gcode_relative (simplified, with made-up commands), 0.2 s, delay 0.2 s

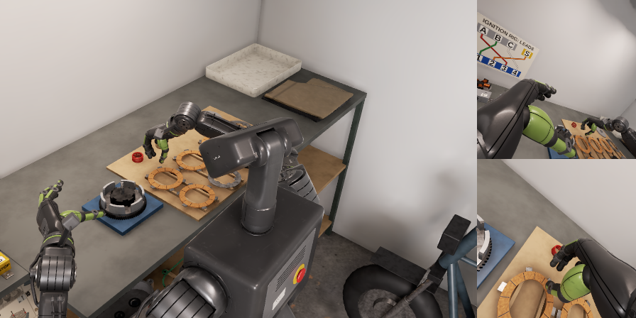R 581 -363 81, 2 0 -100, 100 -7 2, 25, tips 15 27 124, 24 67 125, 6 67 125, -10 40 66, -22 39 60. L 408 108 304, 16 -96 -24, -97 -10 -24, 96, tips 15 12 123, 21 -106 124, 4 -106 125, -13 -107 122, -28 -104 102. Base. Camera -335 733 1107, 40 -71 -58, -84 -54 9

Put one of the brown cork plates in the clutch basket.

T1 G91 G1 X-0.2 Y3.7 Z-23.7 A0.0 B0.0 C0.0 S25.6
